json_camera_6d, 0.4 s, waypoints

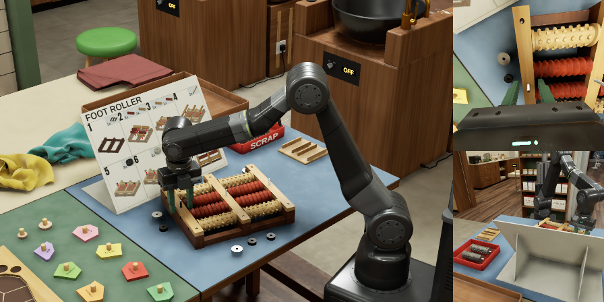R -125 150 2018, 1 87 49, 91 -21 36, 40. Base. Camera 1168, -1 -88 -48
{"arm": {"position": [-0.125, 0.150, 2.018], "rotation": [-0.414, -0.440, 0.797, 0.910, -0.207, 0.358], "gripper": 0.040}, "base": [0.000, 0.000, 0.000]}

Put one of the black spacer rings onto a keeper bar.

{"arm": {"position": [-0.122, 0.115, 1.998], "rotation": [-0.413, -0.440, 0.797, 0.911, -0.205, 0.359], "gripper": 0.040}, "base": [0.000, 0.000, 0.000]}
